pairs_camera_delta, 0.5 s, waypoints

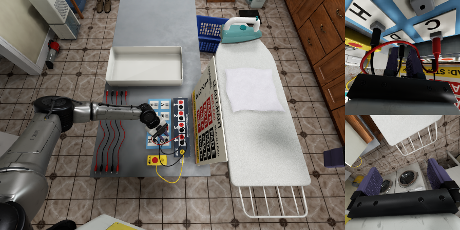R 417 116 354, 0 36 93, 96 28 -11, 94. L -48 107 805, 40 66 64, 70 -67 25, 21. Head 17 69. Camera 849, 0 -36 -93

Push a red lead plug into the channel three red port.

R: position x=+0 y=+0 z=+0 | L: position x=-46 y=-78 z=-71 rotation rx=+16.2 ry=-4.6 rz=+8.1 | head pan=+0.1 tilt=+0.0
